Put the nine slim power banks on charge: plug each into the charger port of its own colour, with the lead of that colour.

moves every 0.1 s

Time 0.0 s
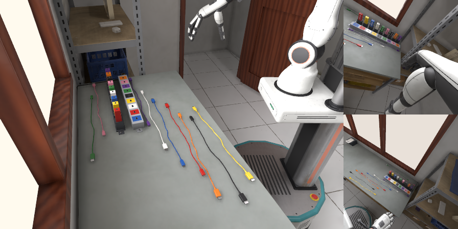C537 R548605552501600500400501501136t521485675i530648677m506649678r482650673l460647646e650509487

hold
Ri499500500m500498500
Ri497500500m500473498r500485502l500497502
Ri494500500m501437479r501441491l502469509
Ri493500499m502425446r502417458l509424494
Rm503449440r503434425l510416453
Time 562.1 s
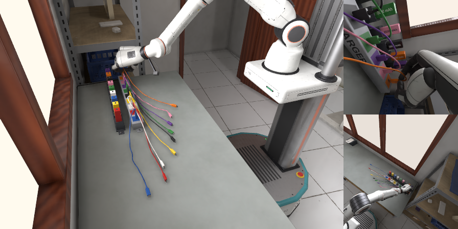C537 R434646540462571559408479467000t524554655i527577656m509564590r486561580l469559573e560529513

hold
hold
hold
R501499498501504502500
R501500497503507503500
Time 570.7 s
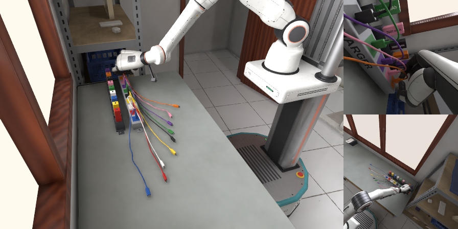C537 R434650539465571561407474476000t520555653i527578657m509564589r485561580l468559572e558533510

R500500503492499496500
R500500503491500495500
R499501503491500495500
R500501503492500496500
R500502502495500498500
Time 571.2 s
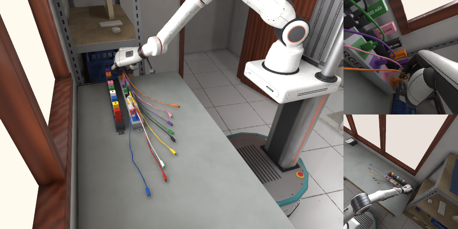C537 R434650539471581550405478479000t520555653i527578657m509564589r485561580l468559572e559531513

R501502500
hold
hold
hold
R501501500498500500500
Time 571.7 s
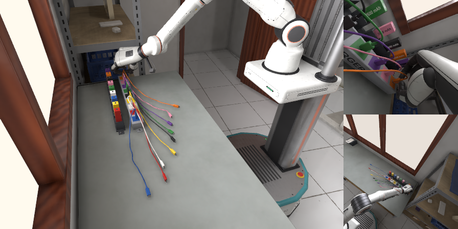C537 R434650539470582549405478479000t520555653i527578657m509564589r485561580l468559572e559531514

R501500500497501500500
R501500500498502499500
R501500499498501499500
hold
R501501499498500500500
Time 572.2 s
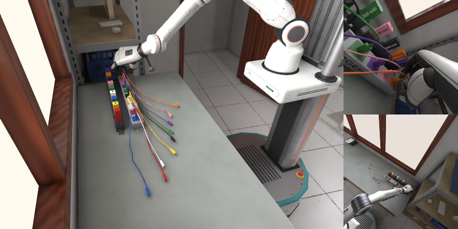C537 R434650539472584546404478482000t520555654i527578657m509564589r485561580l468559572e560531514

R501502500
R501503500
hold
hold
R502502500499500499500
R502501499
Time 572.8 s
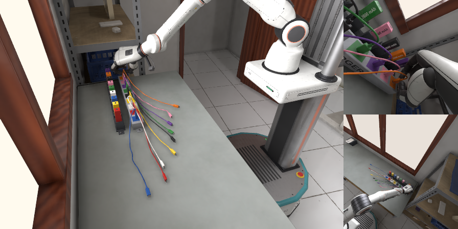C537 R434650539472585545404478482000t520555653i527578657m509564589r485561580l468559572e560531515

R501501499499501498500
R501501498
R501501499499500499500
hold
R501502500499500500500
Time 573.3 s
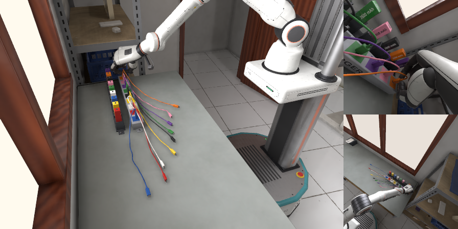C537 R434650539474586544404480483000t520555654i527578657m509564589r485561580l468559572e560531515

R502502500499500500500
hold
R502503500
hold
hold
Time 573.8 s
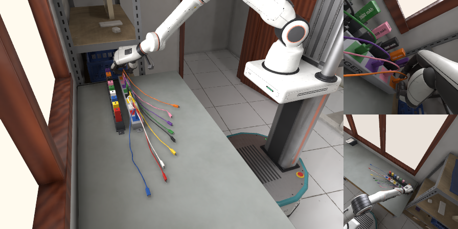C537 R434650540474586543404480483000t520555654i527578657m509564589r485561580l468559572e560531515

hold
R501504500499500499500
R501505501498500499500
R502506501498500499500
R502506501498500499500
R502506501498500499500
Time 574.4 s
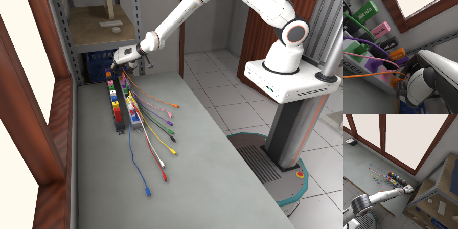C537 R434650540475588541403480484000t520555653i527578657m509564589r485561580l468559572e560531516

R502507501
hold
hold
R502507500499500499500
R501508501499500498500
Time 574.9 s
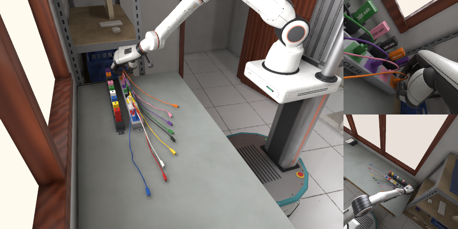C537 R434651540476589539403480484000t520555653i527578657m509564589r485561580l468559572e559531516

R501509501499500498500
R502510500
R502510500499500499500
R503508500
hold
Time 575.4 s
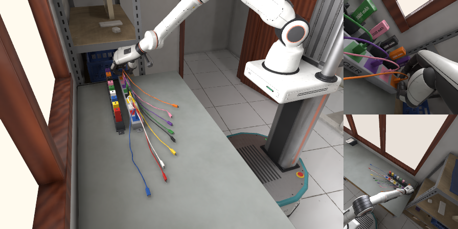C537 R433652540477590538403482484000t520555653i527578657m509564589r485561580l468559572e559532517

R503508500
hold
hold
R502505500t504513494i502487493
R502503500t501500500i500499500
R502501500t500499500i500501500
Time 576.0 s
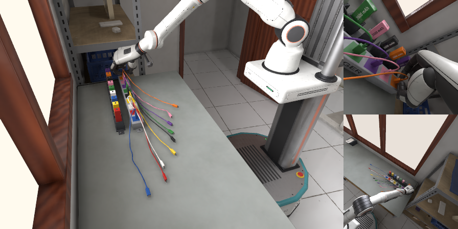C537 R433652540477590538403482484000t519554653i526579657m509564589r485561580l468559572e559532517

R502499500t500498500i500501500
R502498501t500498500i500501500
R501497502i500501500
R501497502i500501499
Rt501501500
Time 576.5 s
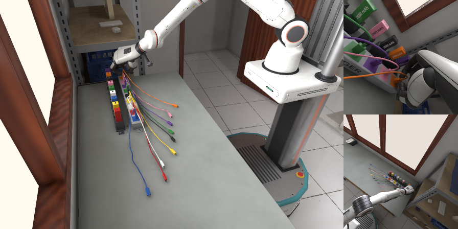C537 R434651541478590538403483484000t519552653i526582657m509564589r485561580l468559572e559532517

hold
hold
R500496503t500499500i501501500
R499494505r501500500l499500500
R500492504i500501500
R502492502499499501500t502498501i499502500m500498507r500500504l500500503
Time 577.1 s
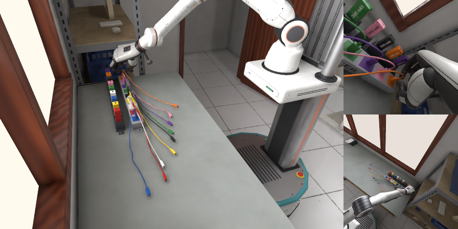C537 R433649542477590538403482484000t520552653i526583657m509564589r486561580l467559572e560531518

R503485502499499503500t503498501m500497510r500497508l502497507
R506479503499498503500t503498501i499501500m500498511r499498505l503495506
R509473500498497503500m499500508r500496506l502498506
R512472498497497503500t502497500i500502500m499500503r500498506l500501504
R514473493497497502500t501496500i500503500m500501503r500499506l500501504
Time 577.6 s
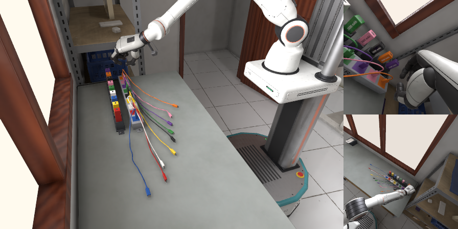C537 R437637542470589533405476480004t524548654i525586657m509561603r486557591l469556582e566523519

R516476489497497501500m500501503r500500503
R517477485497497500500r500500502
R518478483496496500500l501499501
R519482481496496499500
R520486479495496498500
